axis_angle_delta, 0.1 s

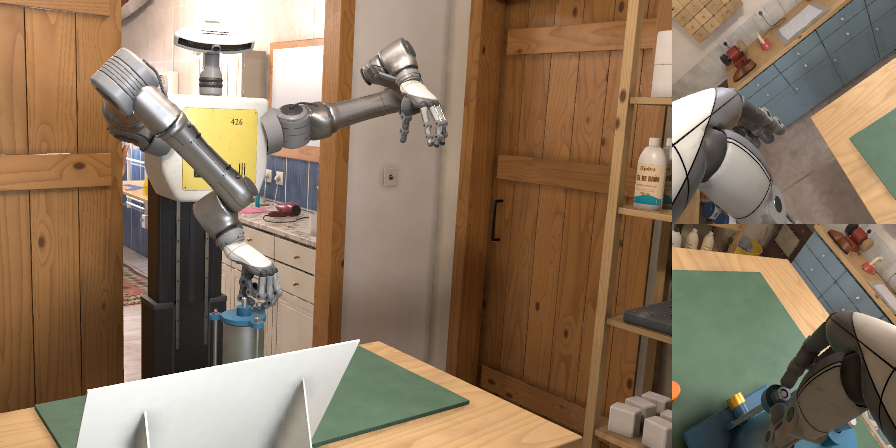R 526 -94 182, 0 -1 -100, 86 52 0, 7, tips 17 34 122, 18 68 124, 7 47 80, -11 43 71. L 522 340 553, 0 0 -100, -100 0 0, 104, tips 9 10 133, 25 -112 135, 7 -113 135, -11 -113 131. Base. Camera 1878 -830 626, -81 56 -16, 56 83 4

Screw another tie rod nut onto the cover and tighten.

right position: 0.0 0.0 0.0; rotation: 0.53 0.18 -0.83 0.5; gripper: 0.7; thumb: 0.0 0.0 0.0; index: 0.0 -0.1 0.0; middle: 0.0 0.0 0.0; ring: 0.0 0.0 0.0
left position: 0.0 0.1 0.0; rotation: -1.00 0.03 0.03 0.1
base: 0.0 0.0 0.0
